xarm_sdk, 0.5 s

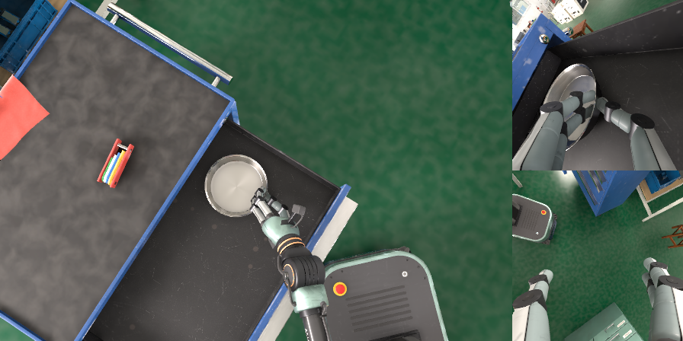R 653 -251 1162, 12 34 -93, 92 30 23, 126, tips 0 -75 146, 12 74 147, -12 74 147. L 484 323 883, 79 17 -59, -30 -73 -62, 0, tips 0 6 144, 12 -9 146, -12 -6 146. Camera 402 355 2117, 12 -2 -99, -22 -98 -1
right.set_servo_cartesian([653.2, -251.4, 1161.9, 166.1, -16.1, 112.0])
right.set_gripper_position(850)
right.move_thumb(0.0, -74.9, 145.6)
right.move_index(11.5, 73.6, 146.7)
right.move_middle(-11.5, 73.6, 146.7)
left.set_servo_cartesian([484.2, 322.6, 883.3, -133.8, -31.5, -51.0])
left.set_gripper_position(0)
left.move_thumb(0.0, 6.4, 144.1)
left.move_index(11.5, -9.4, 145.7)
left.move_middle(-11.5, -6.2, 146.0)

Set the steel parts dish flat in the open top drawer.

right.set_servo_cartesian([653.1, -251.3, 1162.0, 166.0, -16.1, 112.1])
left.set_servo_cartesian([484.5, 322.8, 883.5, -133.8, -31.4, -51.0])
left.set_gripper_position(187)
left.move_thumb(0.0, 25.2, 144.7)
left.move_index(11.5, -24.7, 146.1)
left.move_middle(-11.5, -23.3, 146.5)
